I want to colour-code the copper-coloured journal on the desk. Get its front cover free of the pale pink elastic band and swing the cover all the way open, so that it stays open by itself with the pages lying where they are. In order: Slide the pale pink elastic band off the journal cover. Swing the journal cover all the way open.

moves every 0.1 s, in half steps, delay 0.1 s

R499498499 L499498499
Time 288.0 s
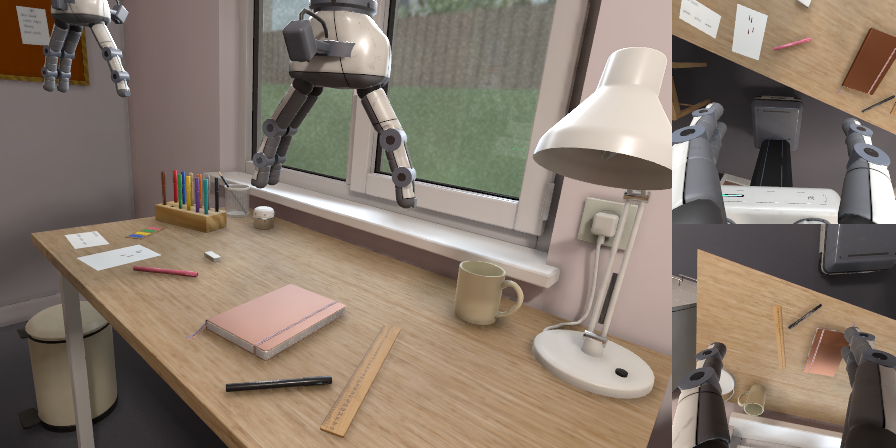C515 R502514352500600500408500538126t500425646i512574647m488574647e479460344 L403496427499600500592501461126t500575645i512426647m488426647e386443411

hold
hold
R497496500 L497498500
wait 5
R500498500t500501500i500499500m500499500 L499498499t500499500i500501500m500501500
R500504508501500499500t500509500i500491500m500491500 L509506497500500497500t500491500i500509500m500509500
R501512516503502497500t500512500i500488500m500488500 L518514496499502496500t500488500i500512500m500512500
R501516521504502496500t500511500i500489500m500489500 L526522495499502493500t500489500i500511500m500511500
R504518524504502496500t500508499i500490499m500490499 L531526495499502493500t500491500i500511500m500511500
R505522531504504493500t500507500i500489500m500489500 L538532494500504492500t500493500i500511500m500511500
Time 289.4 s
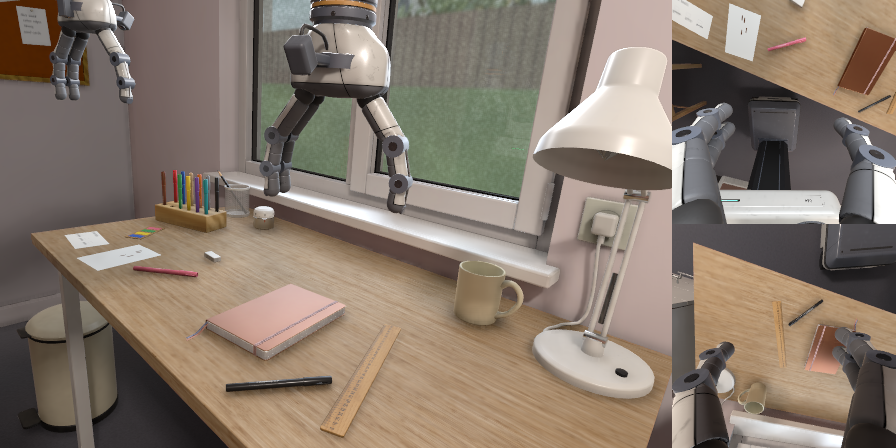C515 R502516355501600502408500539109t500436646i512562647m488562647e479462346 L406499427502600499592498460110t500564646i512437647m488437647e388446411

R506528538506504492500t500506500i500489500m500489500 L543538492499504490500t500494500i500511500m500511500
R506532541507504493500t500506500i500488500m500488500 L543538492499504490500t500494500i500511500m500511500
R505532543507504493500t500507500i500489497m500489497 L544538494499504490500t500494500i500511500m500511500
R506532541506504492500t500507500i500489493m500489493 L545538493499504487500t500493500i500511500m500511500
R506532541506504492500t500508500i500488487m500488487 L545540493499504487500t500492500i500511500m500511500
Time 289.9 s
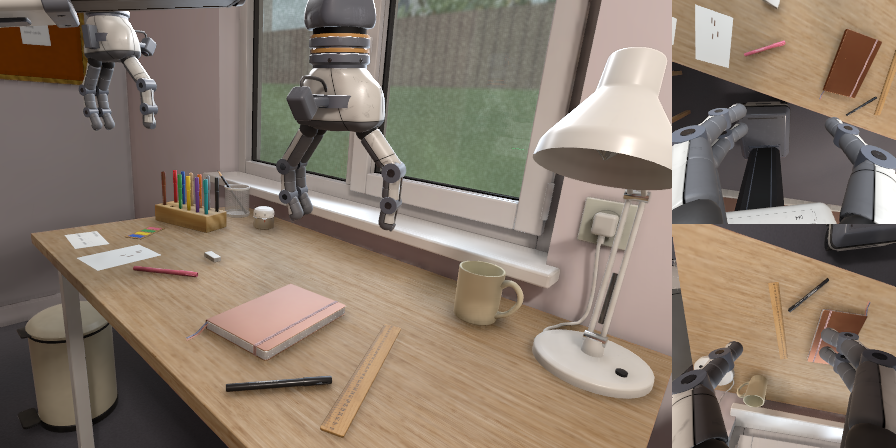C515 R505525366508599507410504542084t500445646i512546646m488546646e478469352 L418509425509600498590491457085t500555646i512453647m488453647e394455411

R506530541509506492500t500509498i500488486m500488486 L545538493499504490500t500491500i500512500m500512500
R506530541509506492500t500509494i500489490m500489490 L545538493499504490500t500491500i500512500m500512500
R505532543507504493500t500509491i500496495m500496495 L545538493499504490500t500491500i500512500m500512500
R506532544506504492500t500510488i500497499m500497499 L544540494500502489500t500491500i500513500m500513500
R508530543507504490500t500512489i500498500m500498500 L544540494499502487500t500489500i500513500m500513500
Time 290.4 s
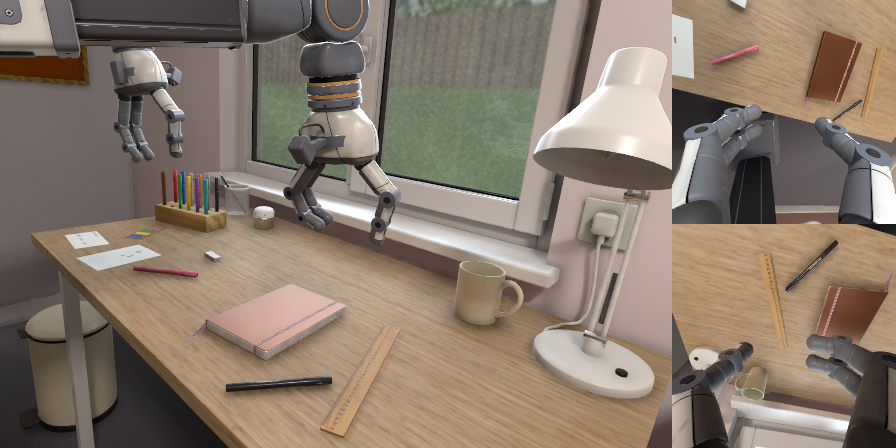C515 R507534377515598512412508547054t500459641i512529631m488529631e476477358 L431520423518598496587482454057t500543646i512469647m488469647e400464411

R506530541509504492500i500499500m500499500 L544538491497504489500t500488500i500513500m500513500
R506532541507504493500t500503502i500496499m500496499 L545538493499504490500t500487500i500506500m500506500
R506532541507504493500t500494504i500499500m500499500 L545538493499504490500t500487499i500506499m500506499
R506532541506504492500t500499499 L544538494499504490500t500486499i500504499m500504499
R506532541506504492500t500502496 L544538494499504487500t500497499
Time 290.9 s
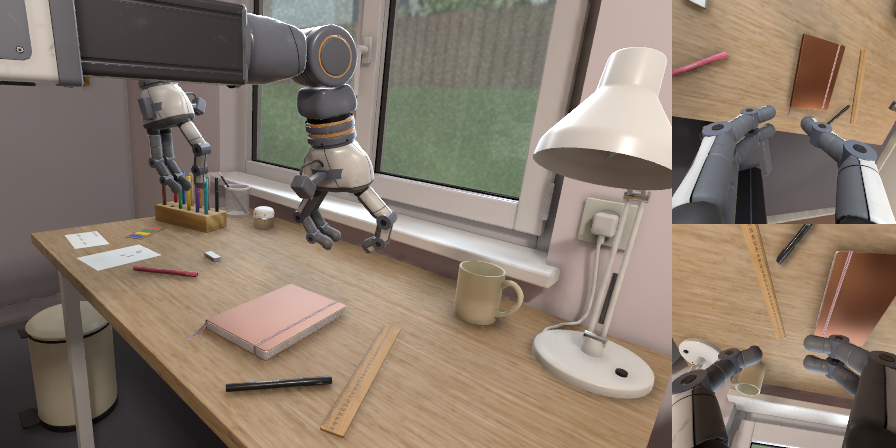C515 R510543389522596517415511551041t500468634i512526630m488526630e475485365 L444532421527596494583473451026t500526646i512483647m488483647e407475411

R506532541507504493500t500505496 L545538493499504487500t500492497i500509498m500509498
R506530541509504492500t500503498 L544538491499504490500t500495500i500501500m500501500
R505530543509504492500t500503499i500499500m500499500 L545538493499504490500t500491497i500504498m500504498
R505532543507504493500t500501500i500501500m500501500 L544540494499504490500t500501501i500497501m500497501
R506532541506504492500 L544538494499502490500t500499500i500501500m500501500
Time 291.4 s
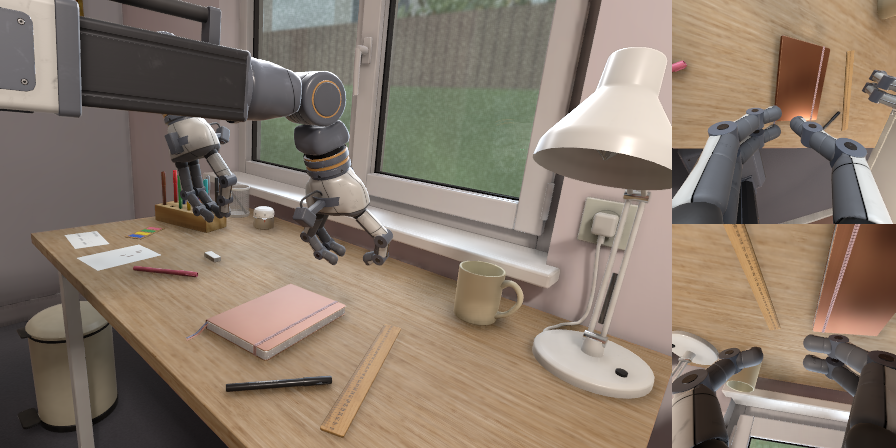C515 R512552400530593522418513555039t500471630i512527631m488527631e474494373 L457543420536593491578465449008t500514644i512489646m488489646e414486411

R503532541506504492500i500501500m500501500 L543540492499502490500t500494498i500506498m500506498
R495534535506504494500 L543540490500504489500t500501500i500500501m500500501
R485536531504502496500 L540542490499504490500t500495499i500503499m500503499
R478538526 L536544488t500503503i500495502m500495502
R477538525501500499500 L530548485500500497500t500502502
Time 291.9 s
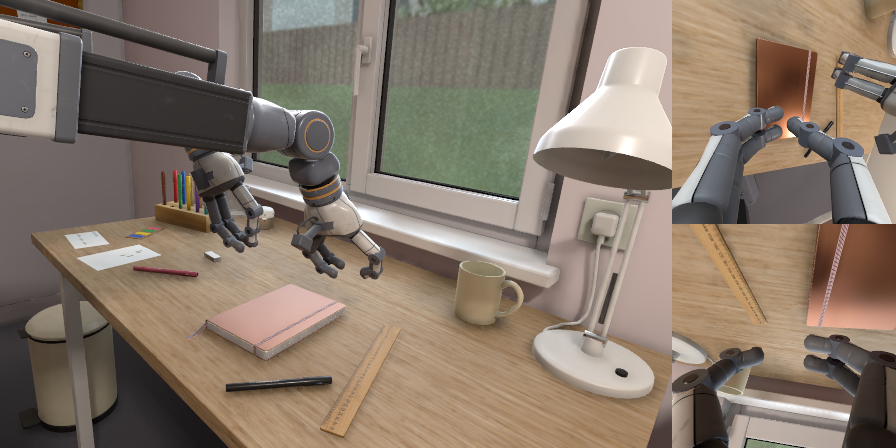C515 R513562411536590525420515558039t500471630i512527631m488527631e471504380 L469554417544589489573457447004t500512643i512491645m488491645e421497411

R478532521501500499500 L523544484
R483524514 L519538485
R481520509 L516532488
R484516510 L510526490
R490508504 L504512493
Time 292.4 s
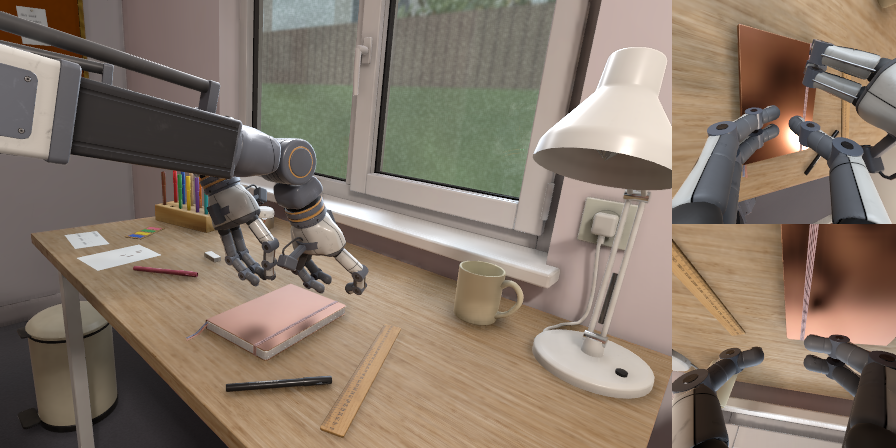C515 R508571416536590526420516559039t500471630i512527631m488527631e467512384 L476566414544589488573457447009t500514645i512487647m488487647e427508408

L500502497
hold
hold
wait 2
R497496500 L497494497
R497494500
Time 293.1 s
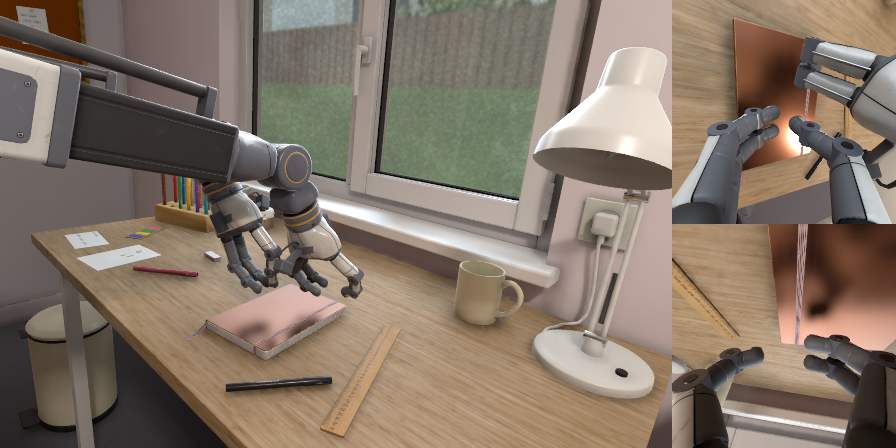C515 R507573417536590526420516559039t500471630i512527631m488527631e466513385 L476568413545589489573457447010t500514645i512487647m488487647e428510408

L496494498
L497496500
hold
R499496499
R499500499 L499504499
R496510498 L499514499
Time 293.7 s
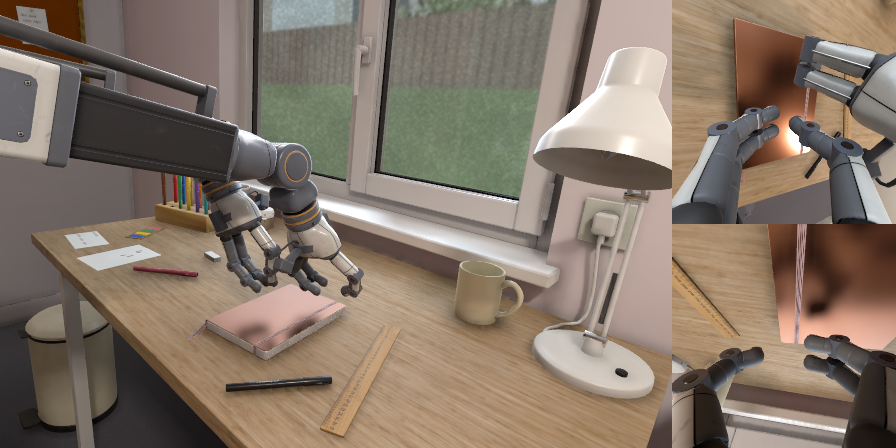C515 R507572417536590526420516558039t500471630i512527631m488527631e466513385 L476568413545589489573457447010t500514645i512487647m488487647e427509408

R494518500500502500500 L500524500
R493518501 L500526500
R494516503 L497522500500502497500
R496512501 L497520500
R497508500 L497514500500500500500
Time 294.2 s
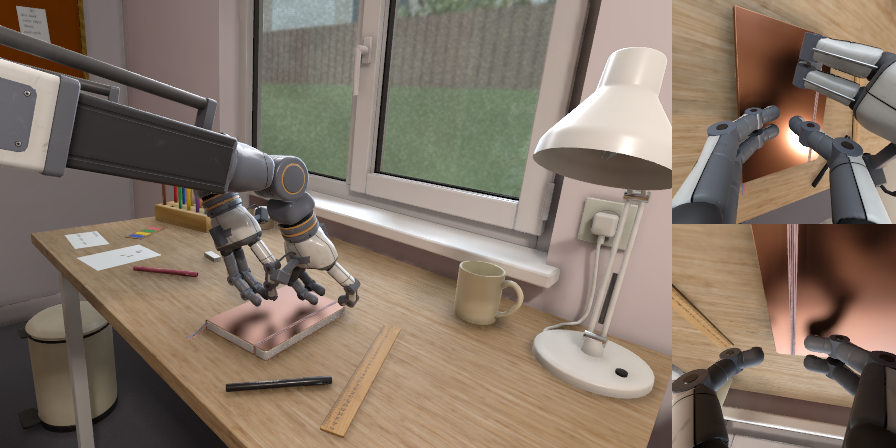C515 R506577417537590525421516559039t500471630i512527631m488527631e465517385 L476575413545588488572456446010t500514645i512487647m488487647e427514408

hold
L499498499
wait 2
Ri500501501 L500504500
L500508500
L499506499m500498501
